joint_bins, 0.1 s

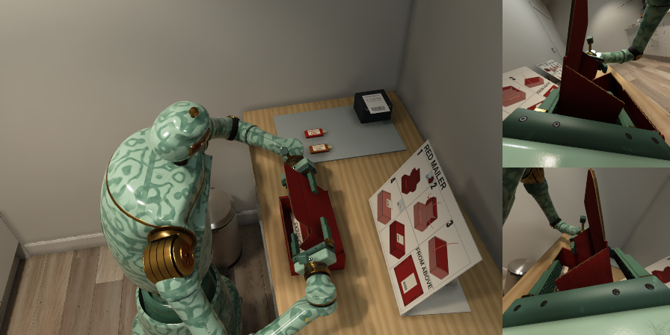R joints 36 29 -20 108 -83 79 -125, 467 -63 151, -8 100 6, 78 3 62, 96. L joints 36 49 -34 118 -62 46 -124, 463 79 134, 13 -99 0, -77 -11 -63, 69. Torso joints 195. Base. Camera 399 -859 1225, -7 70 -71, 100 1 -8

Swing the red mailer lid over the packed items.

126 137 135 130 133 133 127 215 128 128 128 128 128 128 128 138 128 128 128 128
